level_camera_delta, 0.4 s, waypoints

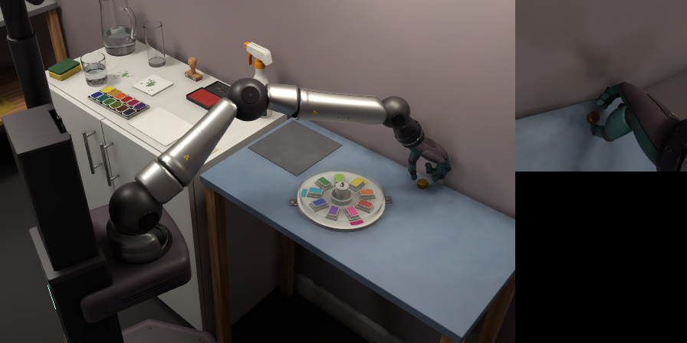R 433 969 1202, 0 100 0, 100 0 2, 38, tips 15 20 124, 24 73 125, 7 73 125, -10 41 66, -21 39 59. Base. Camera 1006, 0 62 78, 100 0 0

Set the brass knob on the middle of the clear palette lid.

R499520499500500500501t500500500i500500500m500500500r500500500l500500500 B500500500
